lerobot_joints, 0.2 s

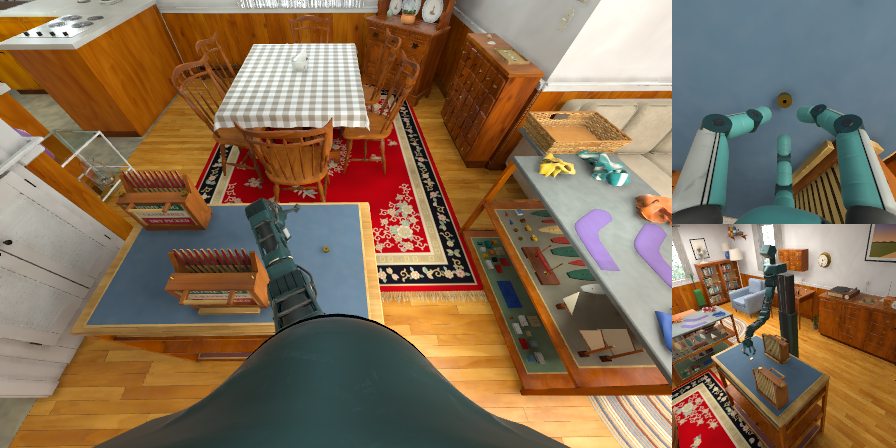R joints -27 36 60 -18 -60 -148, 588 228 944, -1 4 -100, -100 2 1, 36, tips 0 -26 152, 23 13 152, -23 13 152. Torso joints 806. Base. Camera 103 1 1692, 59 1 -81, 1 -100 0
{"j1.pos": -26.6, "j2.pos": 35.6, "j3.pos": 60.3, "j4.pos": -17.9, "j5.pos": -60.4, "j6.pos": -147.7, "grip.pos": 24, "thumb_x.pos": 0.0, "thumb_y.pos": -26.2, "thumb_z.pos": 152.4, "index_x.pos": 23.0, "index_y.pos": 13.3, "index_z.pos": 152.4, "middle_x.pos": -22.8, "middle_y.pos": 13.2, "middle_z.pos": 152.3, "t1.pos": 805.9, "forward.pos": 0.0, "left.pos": 0.0, "turn_left.pos": 0.0}

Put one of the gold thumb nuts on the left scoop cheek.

{"j1.pos": -27.0, "j2.pos": 35.3, "j3.pos": 56.0, "j4.pos": -19.3, "j5.pos": -55.7, "j6.pos": -148.6, "grip.pos": 25, "thumb_x.pos": 0.0, "thumb_y.pos": -26.3, "thumb_z.pos": 152.4, "index_x.pos": 23.2, "index_y.pos": 13.5, "index_z.pos": 152.0, "middle_x.pos": -23.0, "middle_y.pos": 13.4, "middle_z.pos": 151.9, "t1.pos": 805.9, "forward.pos": -0.1, "left.pos": 0.0, "turn_left.pos": 0.0}
